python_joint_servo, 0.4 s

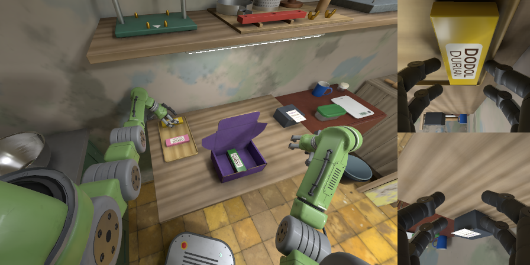R joints 20 -16 73 65 39 -109 -62, 580 -363 126, 52 -11 -85, 22 98 0, 43, tips 18 -30 147, 18 29 147, -18 29 147, -18 -30 147. L joints 22 52 9 27 67 -102 -145, 712 298 34, 29 -51 -81, 88 48 2, 52, tips 18 32 146, 18 -36 147, -18 -35 146, -18 35 146. Torso joints 708. Base. Camera 108 15 690, 63 13 -77, 20 -98 0
right.servo_j([0.357, -0.278, 1.270, 1.132, 0.688, -1.907, -1.075])
right.gripper.move(0.043)
right.move_thumb(0.018, -0.030, 0.147)
right.move_index(0.018, 0.029, 0.147)
right.move_middle(-0.018, 0.029, 0.147)
right.move_ring(-0.018, -0.030, 0.147)
left.servo_j([0.388, 0.908, 0.164, 0.477, 1.176, -1.777, -2.522])
left.gripper.move(0.052)
left.move_thumb(0.018, 0.032, 0.146)
left.move_index(0.018, -0.036, 0.147)
left.move_middle(-0.018, -0.035, 0.146)
left.move_ring(-0.018, 0.035, 0.146)
torso.move(0.708)
base.move(0.000, 0.000, 0.000)

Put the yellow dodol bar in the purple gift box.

right.servo_j([0.358, -0.282, 1.274, 1.136, 0.691, -1.910, -1.074])
right.gripper.move(0.044)
right.move_index(0.018, 0.030, 0.147)
right.move_middle(-0.018, 0.030, 0.147)
right.move_ring(-0.018, -0.029, 0.147)
left.servo_j([0.389, 0.853, 0.228, 0.506, 1.203, -1.835, -2.465])
left.gripper.move(0.053)
left.move_thumb(0.019, 0.034, 0.147)
